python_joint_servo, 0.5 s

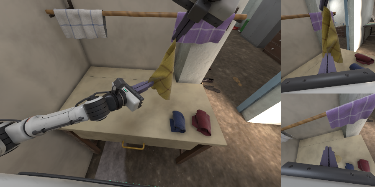R joints 98 29 -64 99 71 -96 -94, 564 -82 1209, 60 17 -79, -22 -91 -36, 2. L joints 39 42 -63 128 2 -43 48, 506 -1 1023, 75 -61 -25, -64 -76 -9, 2. Torso joints 391. Base. Head 6 49. Camera 148 8 1358, 66 7 -75, 10 -100 0
right.servo_j([1.719, 0.500, -1.113, 1.728, 1.240, -1.668, -1.648])
right.gripper.move(0.002)
left.servo_j([0.687, 0.730, -1.104, 2.233, 0.033, -0.755, 0.840])
left.gripper.move(0.002)
torso.move(0.391)
base.move(0.000, 0.000, 0.000)
head.move(0.099, 0.850)

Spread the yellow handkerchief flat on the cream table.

right.servo_j([1.675, 0.508, -1.099, 1.796, 1.198, -1.690, -1.335])
right.gripper.move(0.000)
left.servo_j([0.894, 0.754, -1.185, 2.325, 0.207, -1.063, 0.601])
left.gripper.move(0.000)
